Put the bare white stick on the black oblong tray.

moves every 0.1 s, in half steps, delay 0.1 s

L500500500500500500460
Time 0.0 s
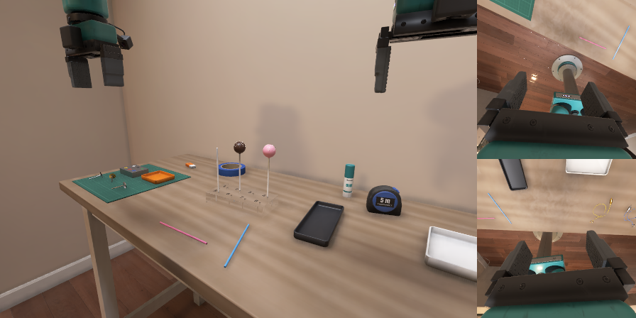C514 R557498323500600499589500455094 L426492381500600500589500455094

L507502504496496500460
L519508511489488496460
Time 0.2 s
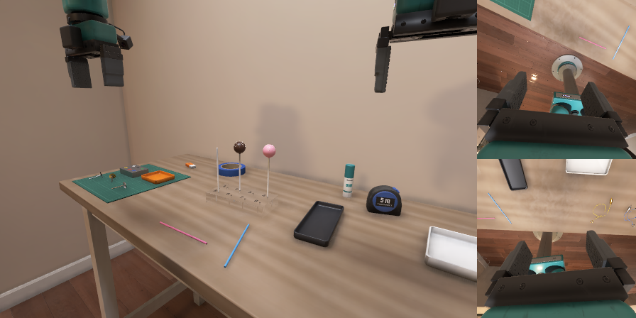C514 R557498323500600499589500455094 L426492381500600500589500455090

L528514519481480493460
L533516522476476493460
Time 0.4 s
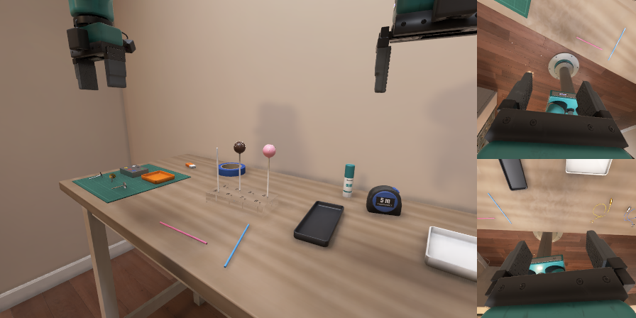C514 R557498323500600499589500455094 L429494383502600495592496461072

L535520523475474492463
L535522523475472492500
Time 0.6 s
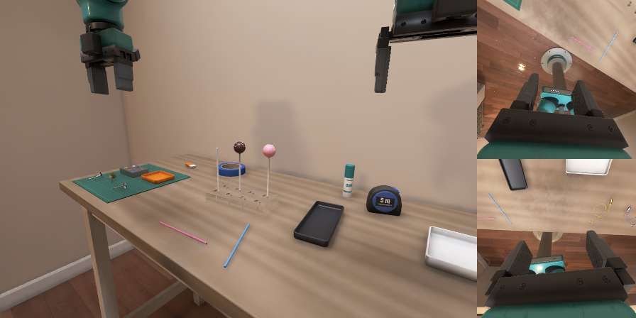C514 R557498323500600499589500455094 L433495385506599486595490470055

L537522524475472492500
L536522521475474492500
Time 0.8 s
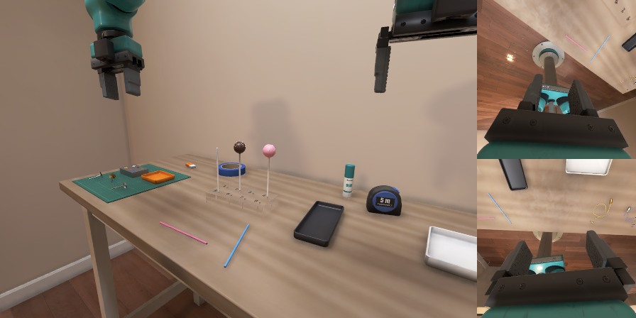C514 R557498323500600499589500455094 L437498388511597477597485482042

L535524523475474492500
L536524521476474490500
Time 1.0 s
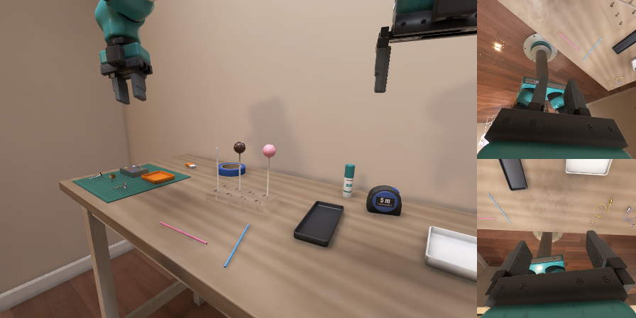C514 R557498323500600499589500455094 L441500390516594469598481494031

L535524523476474490500
L535524523473472491500
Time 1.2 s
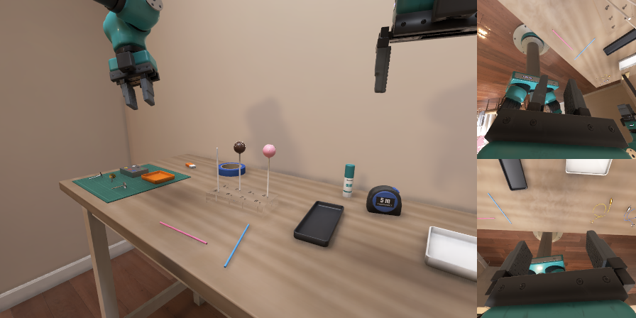C514 R557498323500600499589500455094 L444503393523590463597477505031

L535526523473472491500
L535526523475474492500
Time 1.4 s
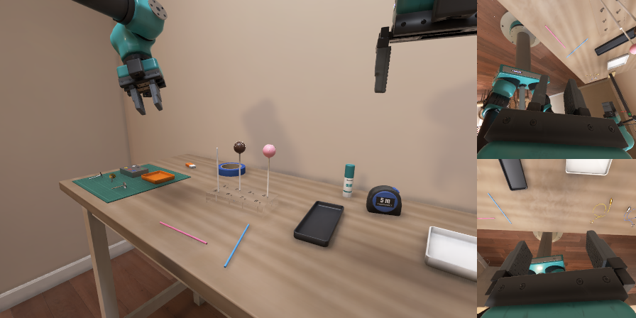C514 R557498323500600499589500455094 L448506395530585456595475518031

L536526521475474492500
L533526522476474490500
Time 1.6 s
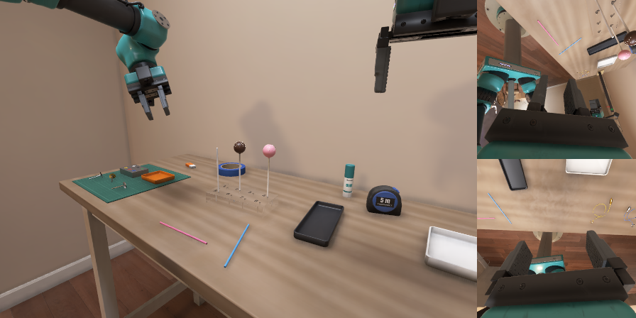C514 R557498323500600499589500455094 L452509398537580452592475529031

L533526522476472490500
L534524520475472492500
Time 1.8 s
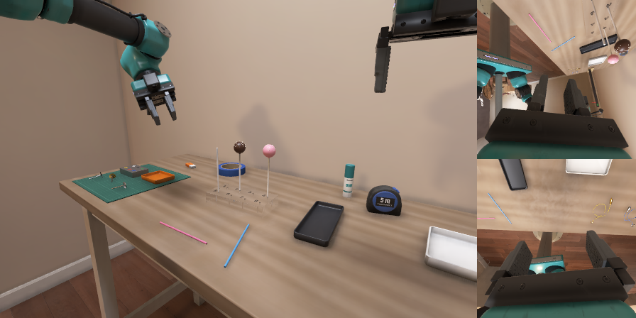C514 R557498323500600499589500455094 L456512400545573449588475541031

L533526522475474492500
L533528522475474492500
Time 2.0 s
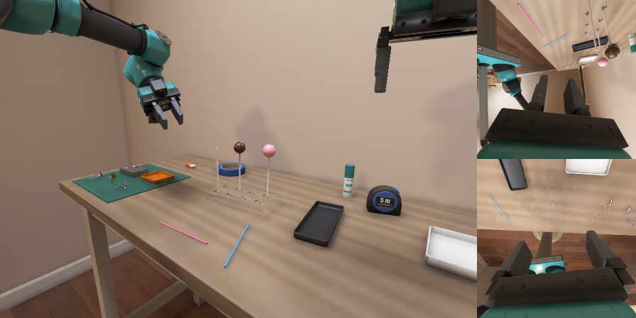C514 R557498323500600499589500455094 L460514403552567447582477553031

L535528523475472492500
L532528524476472490500
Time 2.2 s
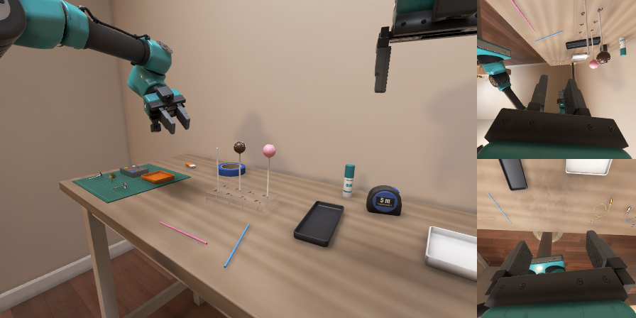C514 R557498323500600499589500455094 L463517405560560447575480563031

L533528522476474490500
L533528522475474492500
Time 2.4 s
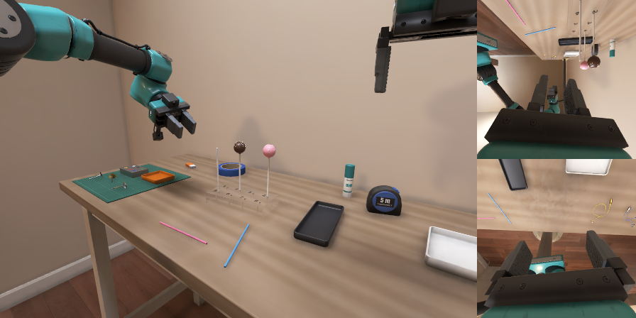C514 R557498323500600499589500455094 L467520408567553448568484572031

L533528522475472492500
L533530519476472490500
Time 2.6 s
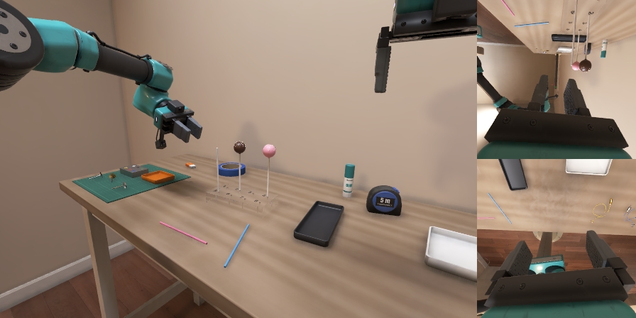C514 R557498323500600499589500455094 L471524410574546450560490579031

L530528513477476491500
L521522508482482494500
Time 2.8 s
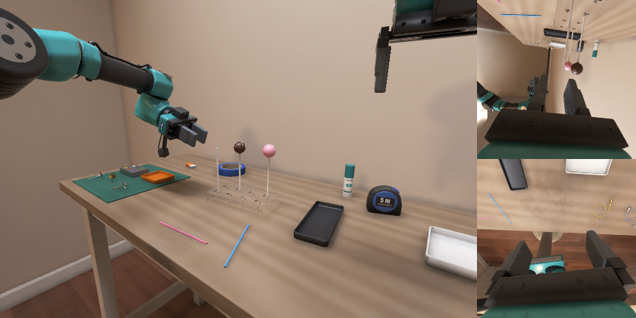C514 R557498323500600499589500455094 L474527412580539454551495586031

L511512504490488497500
hold
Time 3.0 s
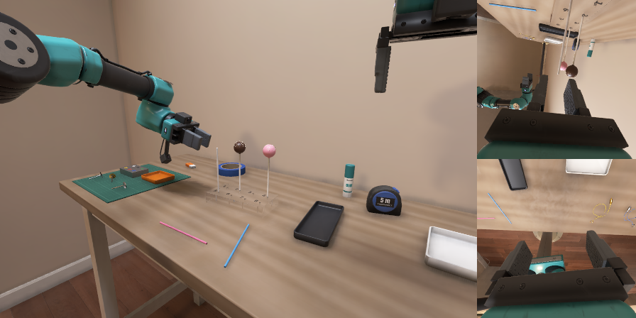C514 R557498323500600499589500455094 L476529412583535457546500589031

L502500501
hold
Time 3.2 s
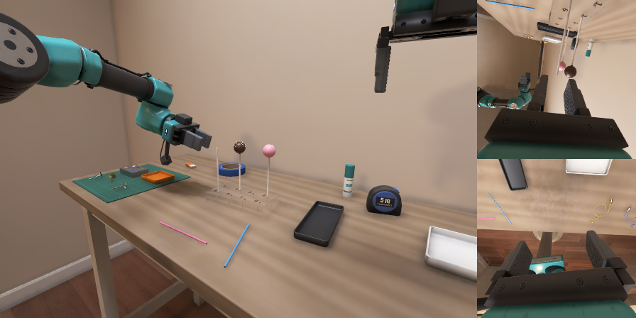C514 R557498323500600499589500455094 L477529413584534458545500589031

hold
L506510497
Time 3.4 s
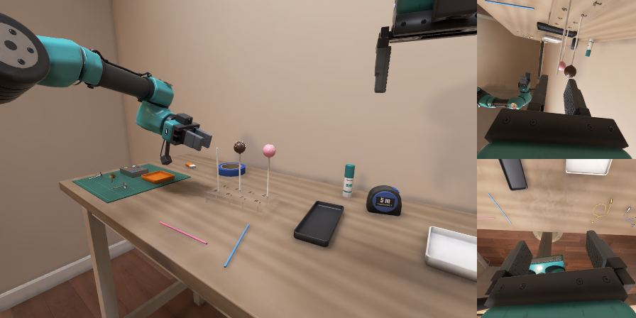C514 R557498323500600499589500455094 L477529413584534458545500589031

L517524491
L525534489
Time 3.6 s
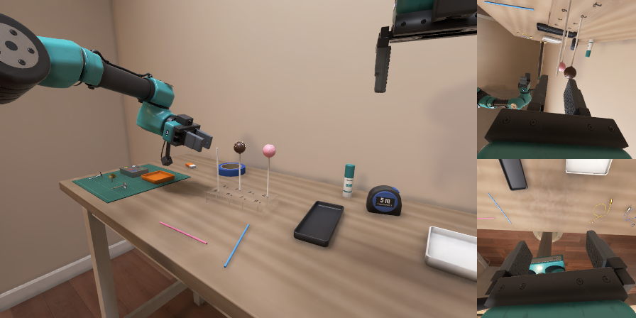C514 R557498323500600499589500455094 L478531412584534458545500589031

L526538488
L523534488
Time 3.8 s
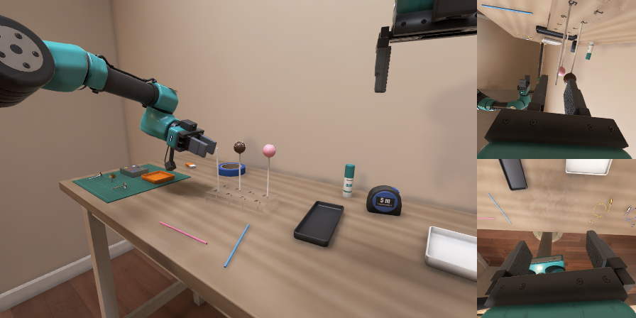C514 R557498323500600499589500455094 L481534411584534458545500589031

L519526491
L515520495
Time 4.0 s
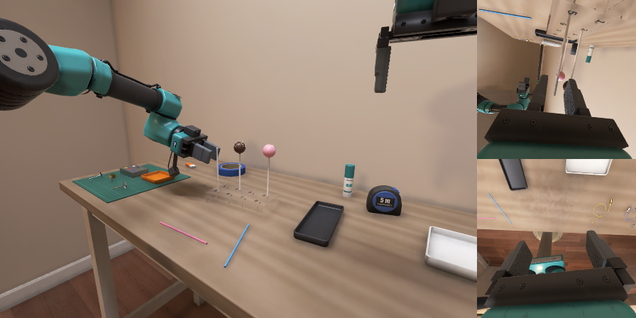C514 R557498323500600499589500455094 L483538410584534458545500589031

L509514496
L505506496
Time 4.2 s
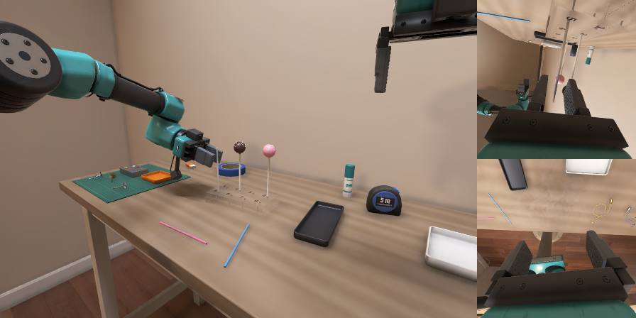C514 R557498323500600499589500455094 L484540409584534458545500589031

hold
L500500500
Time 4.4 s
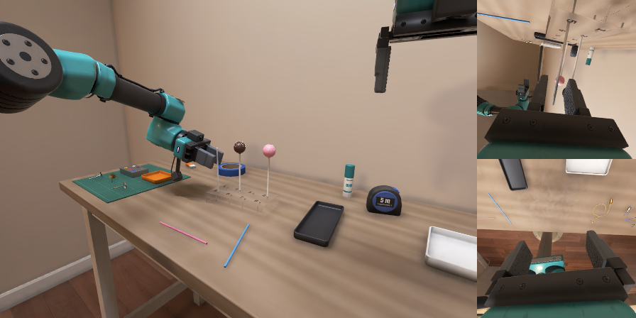C514 R557498323500600499589500455094 L485540409584534458545500589031

L499500502500500500470
L500500500
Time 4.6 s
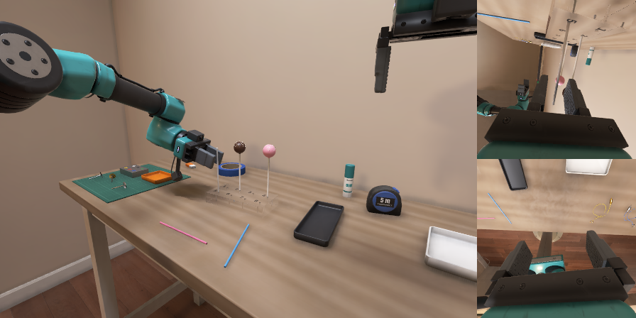C514 R557498323500600499589500455094 L485540409584534458545500589031

hold
hold
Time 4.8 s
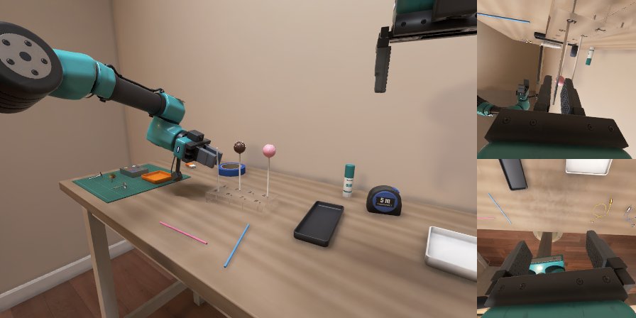C514 R557498323500600499589500455094 L485540409584534458545500589015

hold
hold
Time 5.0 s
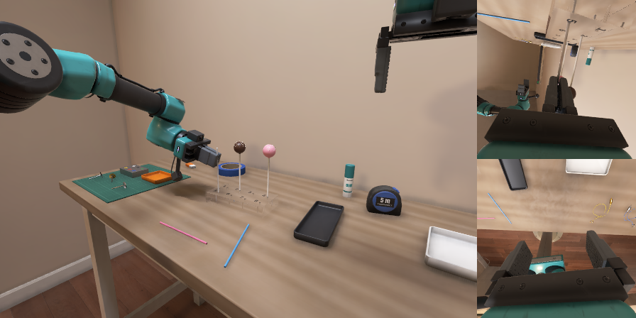C514 R557498323500600499589500455094 L485540409584534458545500589003

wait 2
L500492500
L500484500
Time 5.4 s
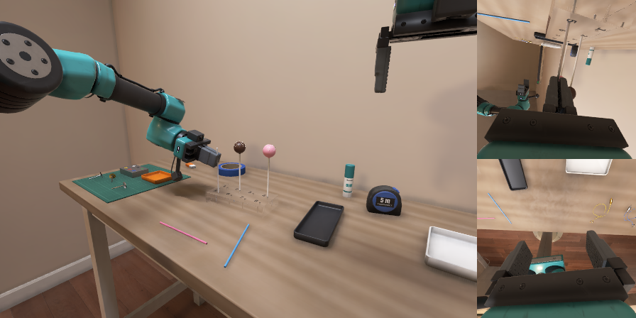C514 R557498323500600499589500455094 L485540409584534458545500589003

L500474500
L500466500
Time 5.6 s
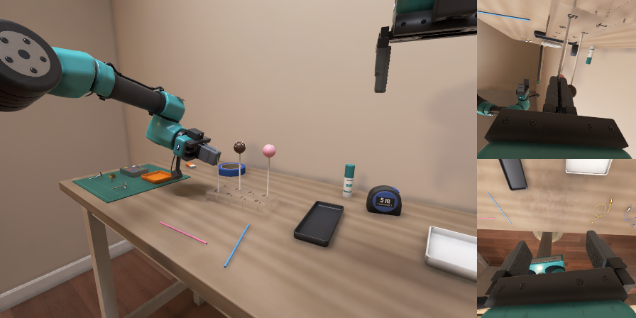C514 R557498323500600499589500455094 L485539409584534458545500589003

L500456500
L498454499503502499500
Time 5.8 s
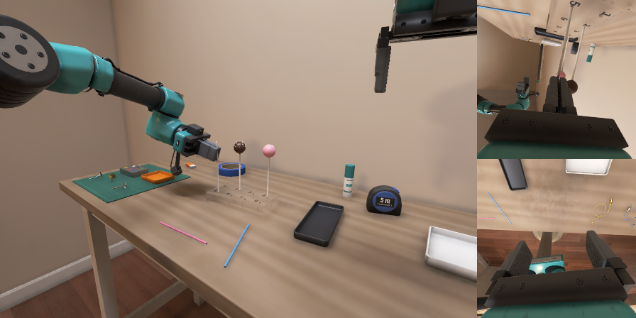C514 R557498323500600499589500455094 L485535409584534458545500589003

L495458488509508501500
L492464474517514503500
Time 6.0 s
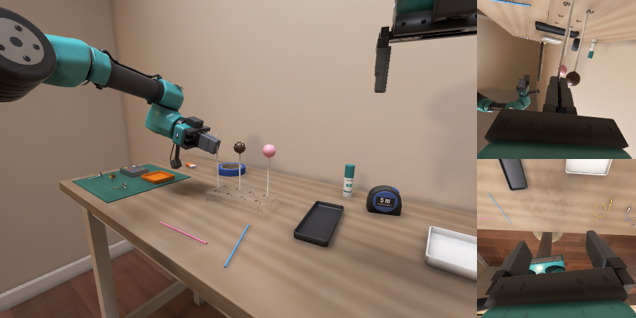C514 R557498323500600499589500455094 L485530409584535458546499589003

L491468460525518505500
L494476448529520506500
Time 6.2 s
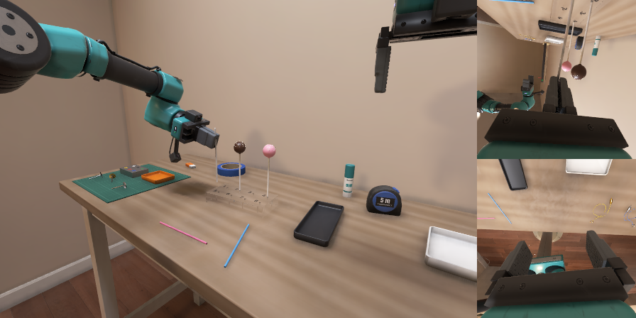C514 R557498323500600499589500455094 L484526406581538456550494586003

L500484442529522506500
L506490439528522507500
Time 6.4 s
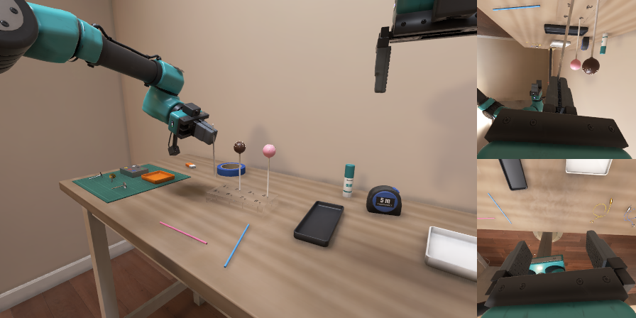C514 R557498323500600499589500455094 L483523401577545454556486581003

L514496441528522507500
L520500442529522506500
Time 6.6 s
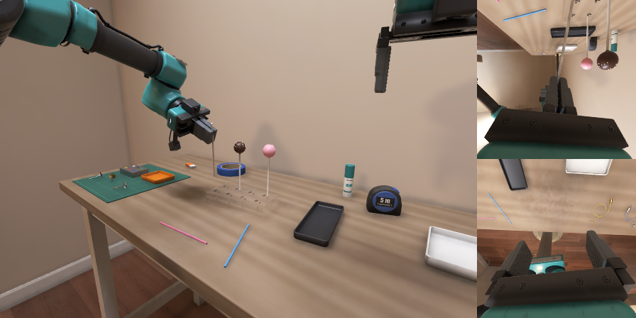C514 R557498323500600499589500455094 L484522394572551453563479574003

L528508445529522506500
L532512449531522507500
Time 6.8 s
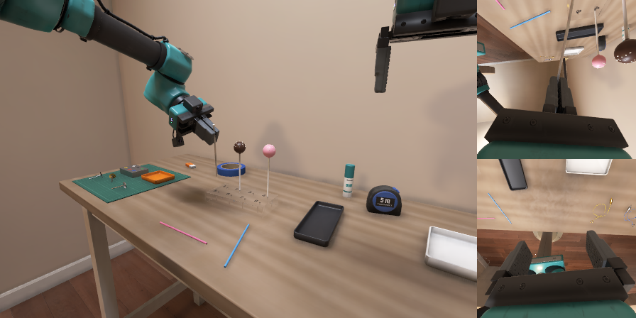C514 R557498323500600499589500455094 L486522388567558453570473566003

L538514455531522507500
L542516457529522506500
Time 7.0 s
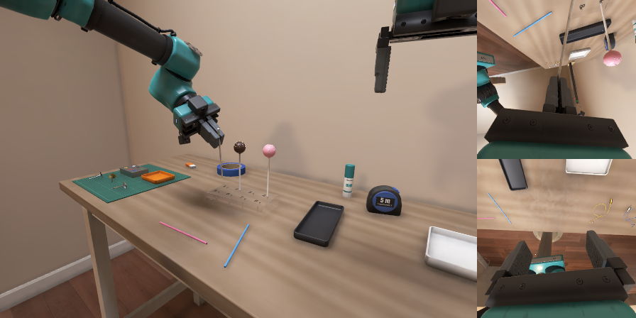C514 R557498323500600499589500455094 L490523382562565455576467556003

L544522461529522506500
L545524466529520506500
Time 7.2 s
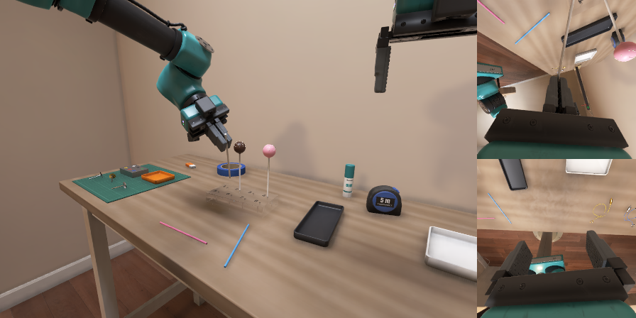C514 R557498323500600499589500455094 L494525377556571458581463546003

L548526470529522506500
L548526475529522506500
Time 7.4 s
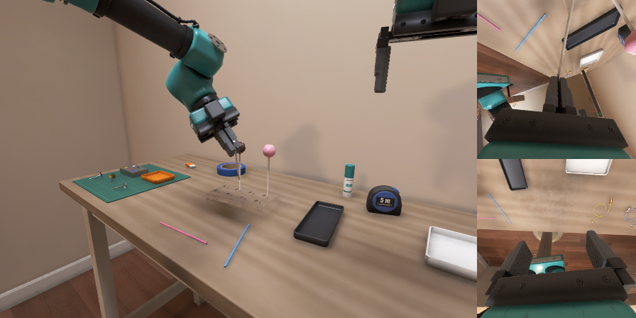C514 R557498323500600499589500455094 L499528374551577461585460535003

L548528477529520506500
L552530479531520507500
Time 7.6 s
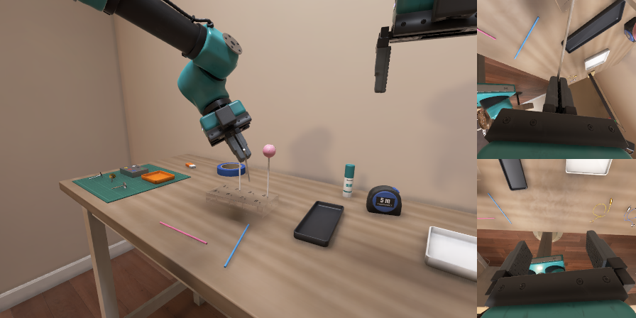C514 R557498323500600499589500455094 L504531371547582466588459523003

L552532482531522507500
L550532486529522506500
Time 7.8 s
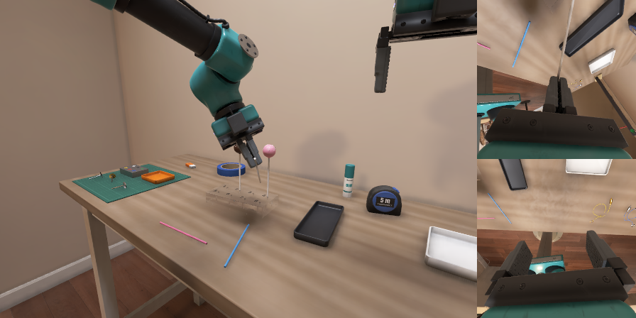C514 R557498323500600499589500455094 L510534369542586472591459511003

L549534487529520506500
L549536492529520506500
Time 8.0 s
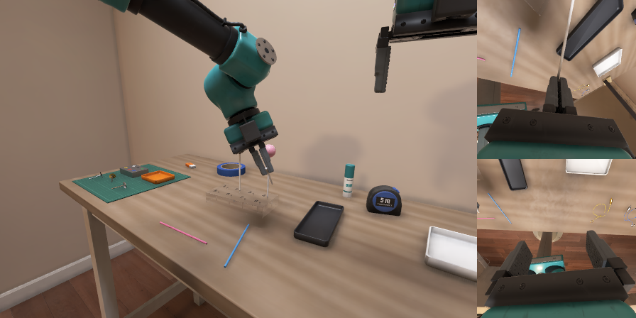C514 R557498323500600499589500455094 L516537367538590478592461499003

L548536494529522506500
L548538494529522506500
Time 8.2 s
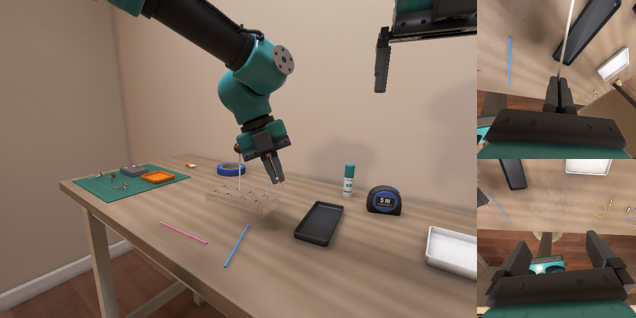C514 R557498323500600499589500455094 L521541366534593485592464487003

L549542496530522504500
L547542500530520504500
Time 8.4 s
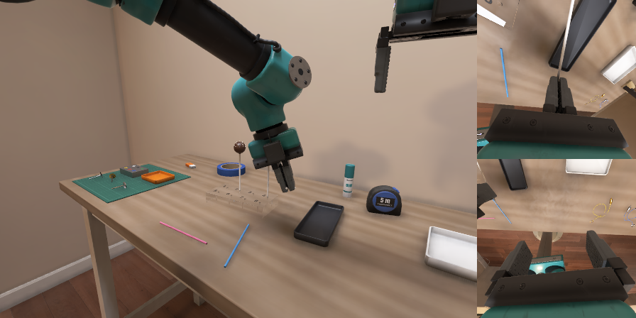C514 R557498323500600499589500455094 L526545366531595493592468476003

L543546502529520506500
L542546504529522506500
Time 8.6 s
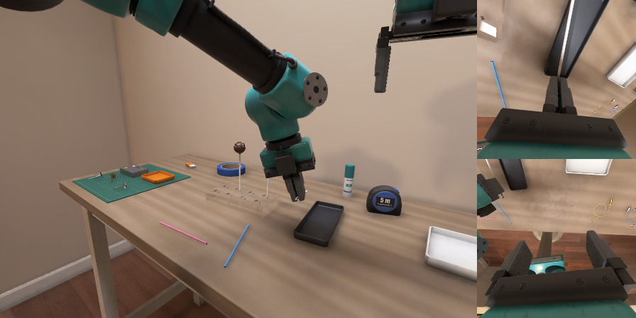C514 R557498323500600499589500455094 L531550366529596501590473465003

L535546507527518505500
L531546507523516504500
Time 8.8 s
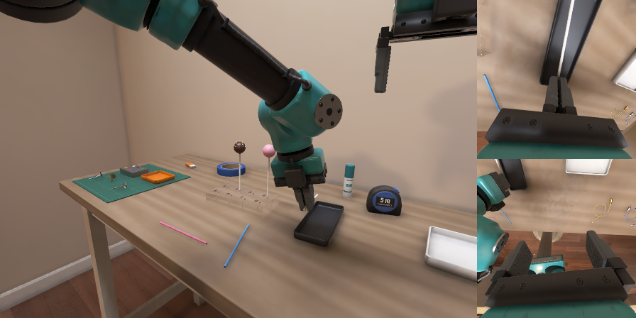C514 R557498323500600499589500455094 L536555366527596509587479455003

L521534503513510501500
L512522503
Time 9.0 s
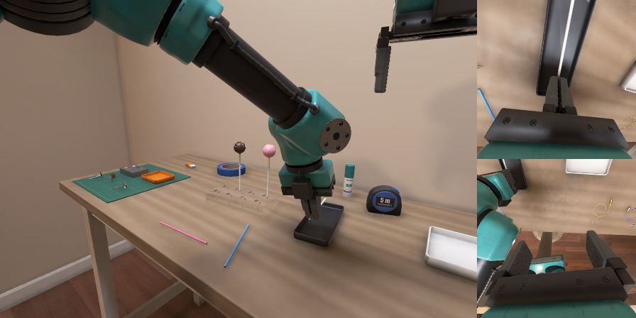C514 R557498323500600499589500455094 L540560367526595515584485448003

L503510502
hold
